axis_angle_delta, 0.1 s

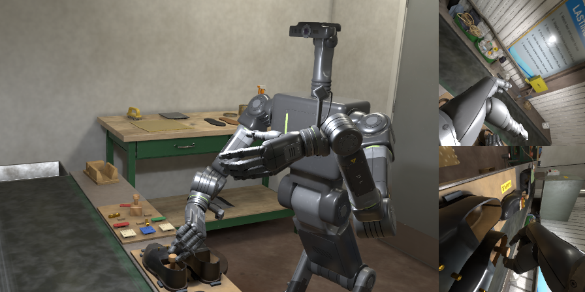R 573 -14 97, 72 -19 -67, 23 97 -2, 16, tips 16 25 125, 15 69 126, 6 43 73, -10 41 65, -22 39 59. L 589 213 445, 24 -96 -12, -92 -26 29, 96, tips 15 12 123, 21 -106 124, 4 -106 125, -13 -107 122, -28 -104 102. Base. Camera 1312 908 688, -67 -70 -24, -73 68 4

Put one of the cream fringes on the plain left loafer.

right position: 0.0 0.0 1.5; gripper: 1.6; thumb: 0.0 0.0 0.0; index: 0.0 0.0 0.0; middle: 0.0 0.1 0.1; ring: 0.0 -0.1 0.0; little: 0.1 0.0 0.0
left position: 0.0 0.0 0.0; rotation: 0.90 -0.44 0.02 0.1
base: 0.0 0.0 0.0
